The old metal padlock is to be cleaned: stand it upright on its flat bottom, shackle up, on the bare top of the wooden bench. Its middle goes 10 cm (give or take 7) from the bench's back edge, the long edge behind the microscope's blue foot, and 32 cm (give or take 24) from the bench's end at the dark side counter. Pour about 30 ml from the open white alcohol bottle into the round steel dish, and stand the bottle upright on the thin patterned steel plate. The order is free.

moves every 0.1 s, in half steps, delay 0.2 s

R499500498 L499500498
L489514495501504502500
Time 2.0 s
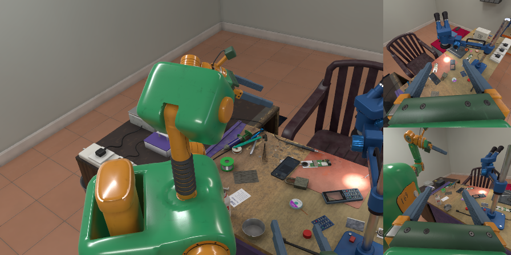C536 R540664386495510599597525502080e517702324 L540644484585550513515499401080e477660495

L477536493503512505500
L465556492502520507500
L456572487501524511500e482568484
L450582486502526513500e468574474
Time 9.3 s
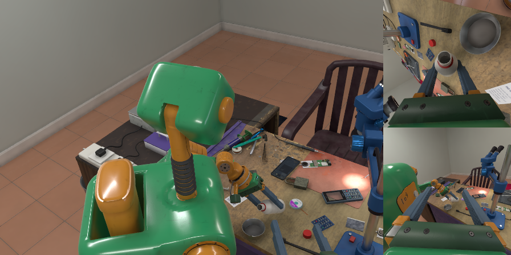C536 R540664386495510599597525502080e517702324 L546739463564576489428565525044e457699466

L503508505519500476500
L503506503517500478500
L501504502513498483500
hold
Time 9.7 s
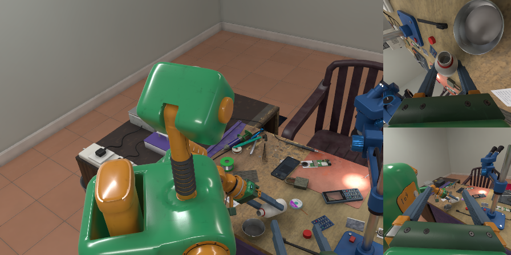C536 R540664386495510599597525502080e517702324 L548741464577563498442573537044e451699458

hold
L498500499500500500500
hold
hold
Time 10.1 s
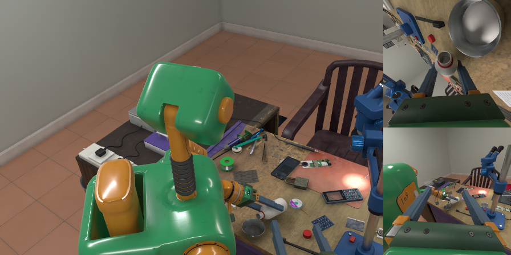C536 R540664386495510599597525502080e517702324 L548742465582557502447574541044e449699455

hold
hold
hold
hold
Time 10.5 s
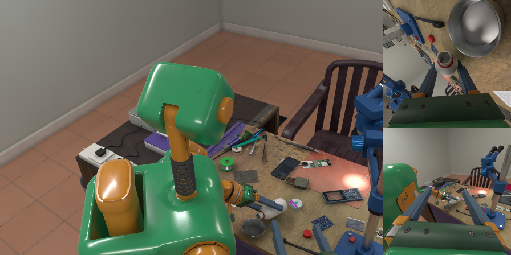C536 R540664386495510599597525502080e517702324 L548742465582557502447574541044e449699455

hold
hold
L501500502504502493500e497500495
L501502502508502488500
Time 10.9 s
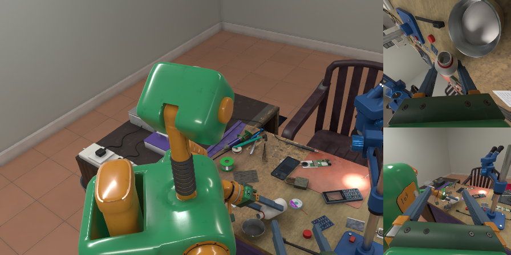C536 R540664386495510599597525502080e517702324 L548742465582557502447574541044e449699455

L499502502510500486500
L499500502510500488500
L499498502507500490500
L498500501504500493500
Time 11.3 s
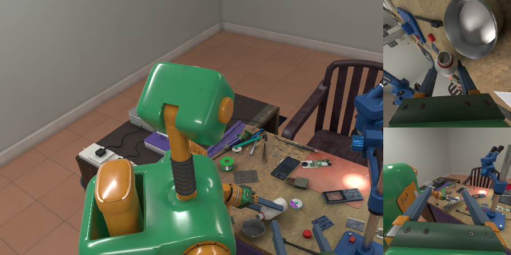C536 R540664386495510599597525502080e517702324 L548742465586551504453576545044e448698454

L498500499504500495500
L500500500506500493500
L500498500
L498498499503500497500
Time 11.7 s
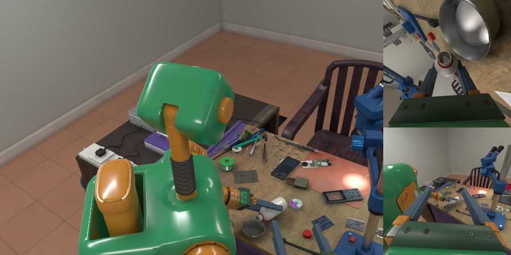C536 R540664386495510599597525502080e517702324 L548742465589546505458577548044e447698454

L498500499501500496500
hold
hold
hold
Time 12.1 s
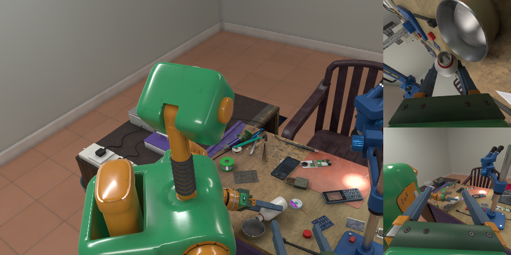C536 R540664386495510599597525502080e517702324 L548742465590543506460577550044e447698453

L500498500502500499500
hold
hold
L498500499
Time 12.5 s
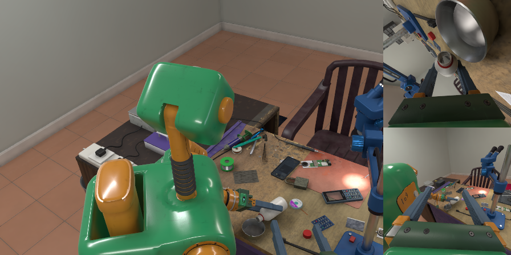C536 R540664386495510599597525502080e517702324 L548742465591542507461577551044e447698453

hold
hold
L500500500501500498500
hold
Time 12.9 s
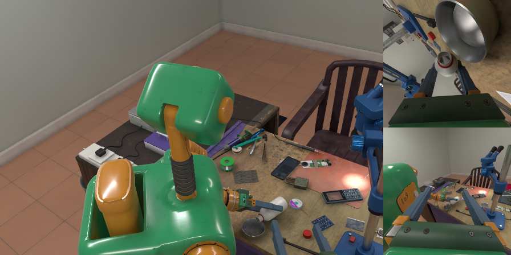C536 R540664386495510599597525502080e517702324 L548742465591542507461577551044e447698453

hold
L498500499502500499500
L498498499503500497500
L498498499503500497500
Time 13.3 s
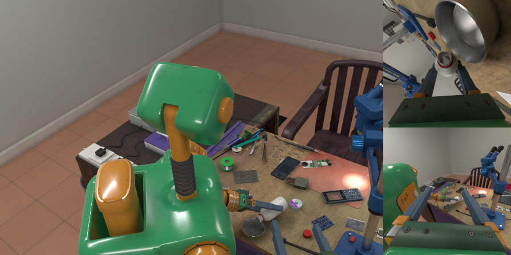C536 R540664386495510599597525502080e517702324 L548742465591541507461577551044e447698453

L498498499504500495500
L498498499504500495500
L498496499504500495500
L498496499504500493500
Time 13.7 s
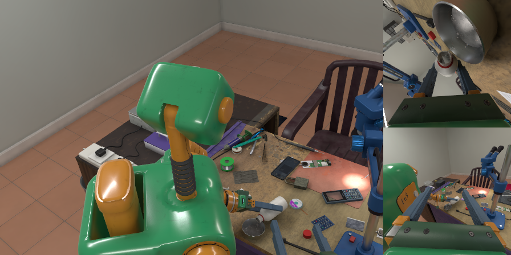C536 R540664386495510599597525502080e517702324 L548742465592538508464577553044e447698453

L498496499504500493500
L498496501504500495500
L498496499504500495500
L498496499504500493500
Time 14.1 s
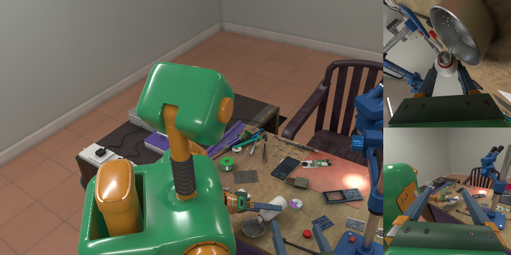C536 R540664386495510599597525502080e517702324 L548741465594534509467577555044e447697453

L498496499506498493500
L500496500505500495500
L500498500503500497500
L498498499501500496500
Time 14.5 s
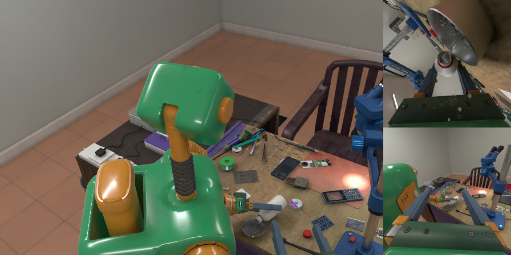C536 R540664386495510599597525502080e517702324 L548740465595529510470576558044e447697453

hold
hold
hold
hold
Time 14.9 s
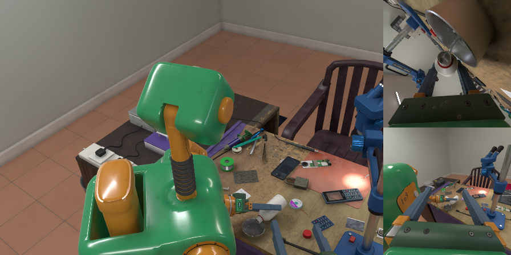C536 R540664386495510599597525502080e517702324 L548740465596527511472576559044e447697453

hold
hold
hold
hold
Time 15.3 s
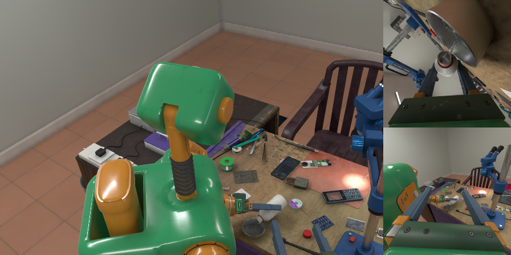C536 R540664386495510599597525502080e517702324 L548740465596527511472576559044e447697453

hold
hold
hold
hold
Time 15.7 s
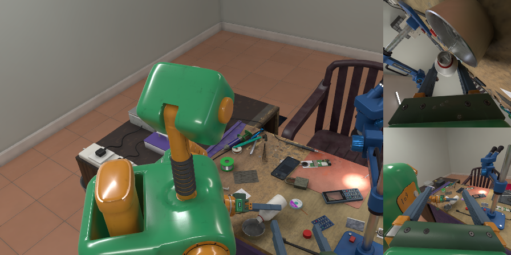C536 R540664386495510599597525502080e517702324 L548740465596527511472576559044e447697453

hold
hold
L500504500496500505500
L502508501490500514500
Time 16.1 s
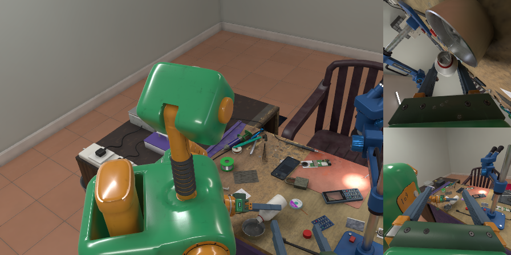C536 R540664386495510599597525502080e517702324 L548740465596527511472576559044e447697453

L502510501484500520500
L500510500480500526500
L498506499479500529500
L496502499479500531500e511510497
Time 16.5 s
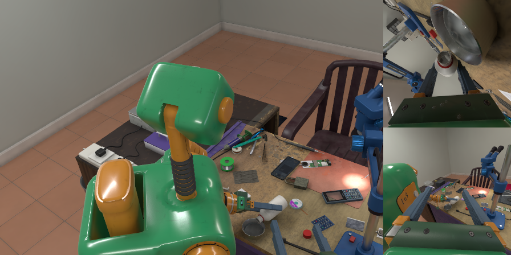C536 R540664386495510599597525502080e517702324 L548741465593536509465577554044e447698453

L495498496477502529500
L493496494477502529500
L493492494477500531500
L491488493477500531500
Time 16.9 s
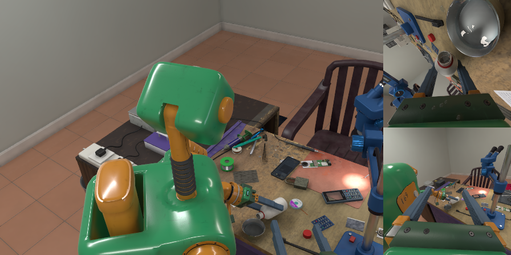C536 R540664386495510599597525502080e517702324 L548742465583556501448575541044e449699454

L490486493479502529500
L490486491480502527500
L491490493486500519500
hold
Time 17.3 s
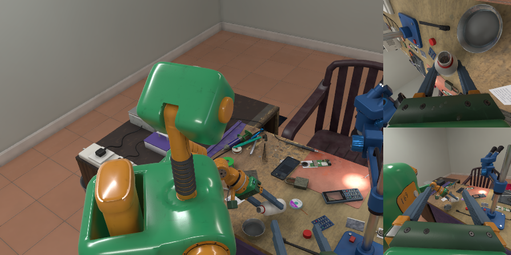C536 R540664386495510599597525502080e517702324 L546739464568573490432567529044e455700462

hold
L498500499
hold
hold
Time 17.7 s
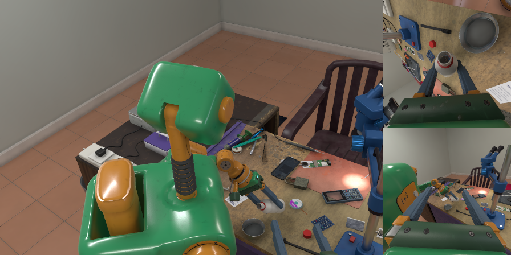C536 R540664386495510599597525502080e517702324 L546738463562577486426563525044e458700467

hold
hold
hold
hold
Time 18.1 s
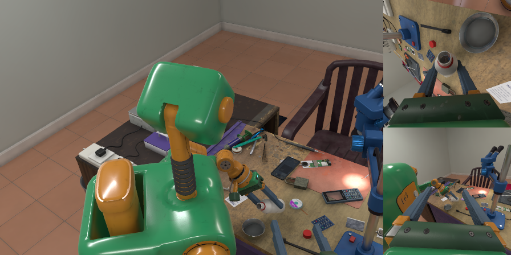C536 R540664386495510599597525502080e517702324 L546738463562577486427563525044e458700467

hold
L498498501496494505500
L497498503491486508500
L497496503488480511500
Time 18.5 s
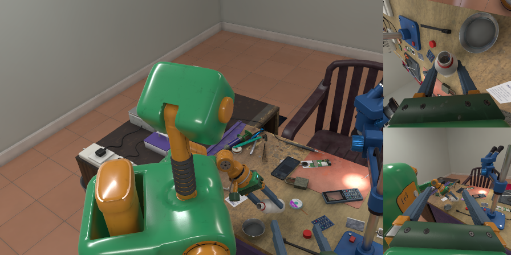C536 R540664386495510599597525502080e517702324 L546738463562577486427563525044e458700467

L495494505488478513500
L493494509485474515500
L492494512483472516500
L494494515483472516500
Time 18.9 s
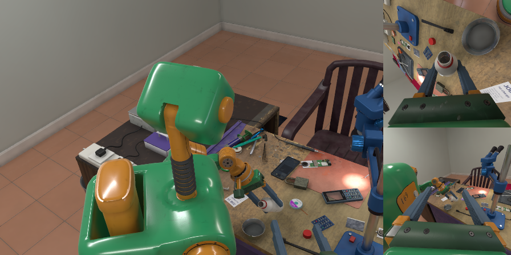C536 R540664386495510599597525502080e517702324 L545737464557581487419558510044e461701467

L493492519482470513500
L491492523482470512500
L491492524482470512500
L490494526480470511500
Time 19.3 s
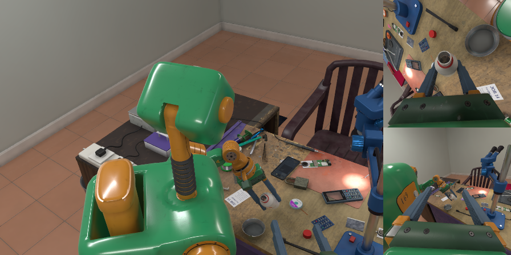C536 R540664386495510599597525502080e517702324 L544736468550586488414548484044e466702469

L492494529479470508500
L490494535481470507500
L490492537482470505500
L489494538482468505500
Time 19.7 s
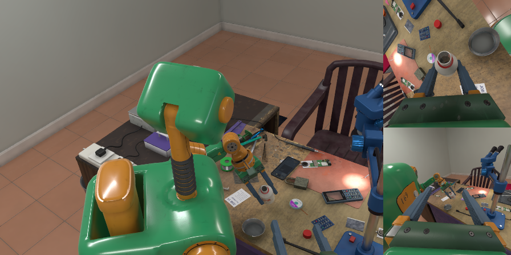C536 R540664386495510599597525502080e517702324 L542735473547587486416539461044e468702471

L490496543482468503500e510504501
L489496545480468503500
L491496547481468501500
L489496553483468501500
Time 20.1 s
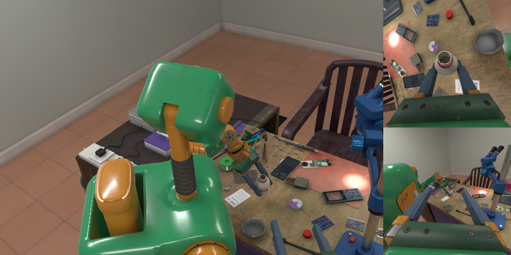C536 R540664386495510599597525502080e517702324 L540733482548586483429527435044e470702471

L488496555484468499500
L488496557484468498500
L487498559484466498500
L487500561487466496500
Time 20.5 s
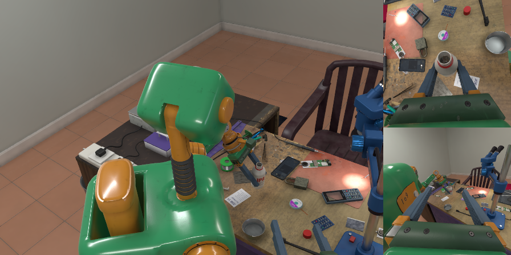C536 R540664386495510599597525502080e517702324 L538732493552584482446515417044e471702473

L488500563487466496500
L487506559488468497500
L490514551493472496500e510500503
L491522539497480497500e511504499
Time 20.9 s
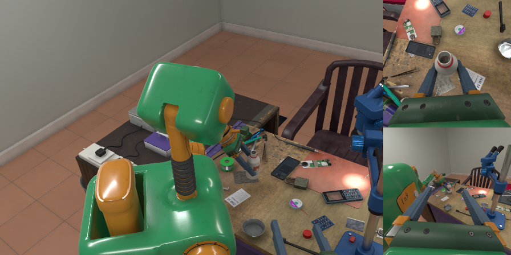C536 R540664386495510599597525502080e517702324 L536732507559580485469505405044e472700476

L495528526498486499500
L496532513500492500500
L496530505
L498518499
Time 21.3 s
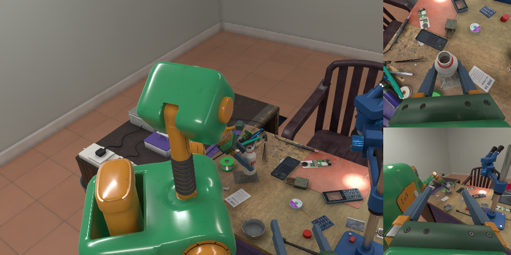C536 R540664387495510599597525502080e517702324 L534736515562578490484500401044e474700476

hold
hold
hold
hold
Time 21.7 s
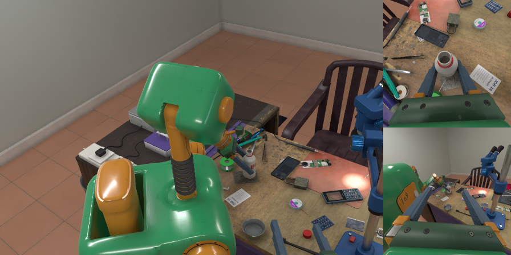C536 R540664387495510599597525502080e517702324 L534740516563577491485500401044e474701475

L498498499500498500500
L497496497
hold
hold
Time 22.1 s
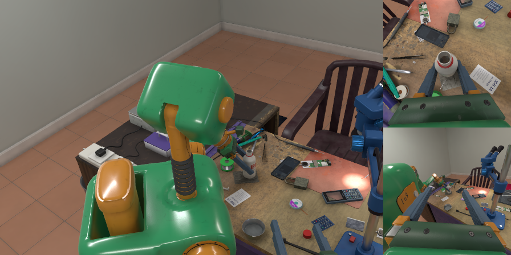C536 R540664387495510599597525502080e517702324 L534740516563578491486500401044e474701475

hold
L498500499
L498504499
L499508498
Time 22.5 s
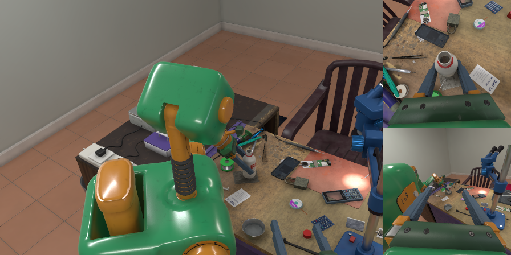C536 R540664387495510599597525502080e517702324 L534740516563578491486500401044e474701475

L499510498
L499510498
L499498498
hold
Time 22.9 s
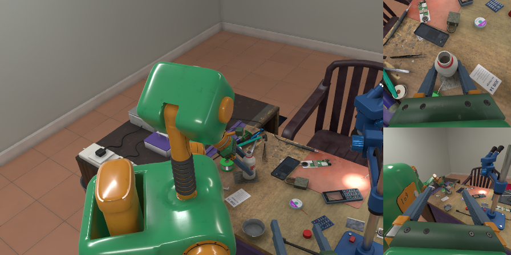C536 R540664387495510599597525502080e517702324 L534742516563577491486500401044e474701475

hold
L498500499
hold
hold
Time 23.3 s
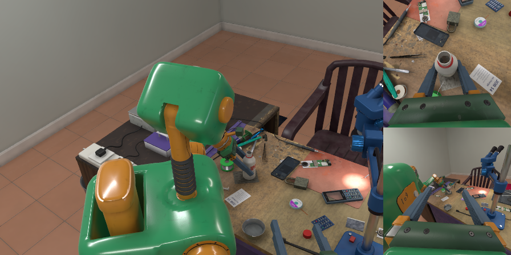C536 R540664387495510599597525502080e517702324 L534742516562578491486500401044e474701475

L499498498500500500528
hold
hold
L498500499
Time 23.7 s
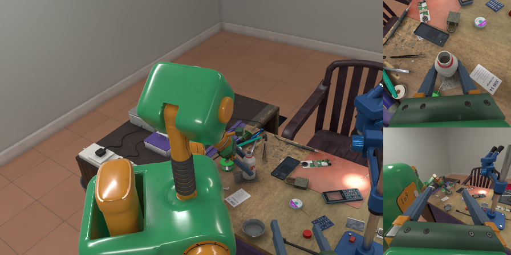C536 R540664387495510599597525502080e517702324 L534742516563578491486500401051e474701475

hold
hold
L496496499
L488484499
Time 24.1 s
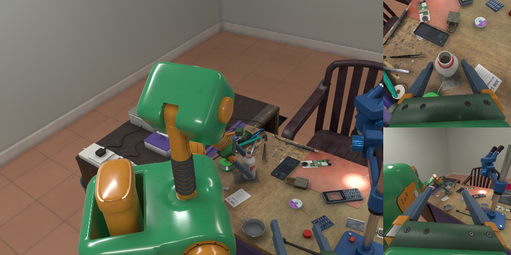C536 R540664387495510599597525502080e517702324 L534742516563578491486500401072e474701475

L479468500
L475456501
L475448501502502501500
L488442497502504501500
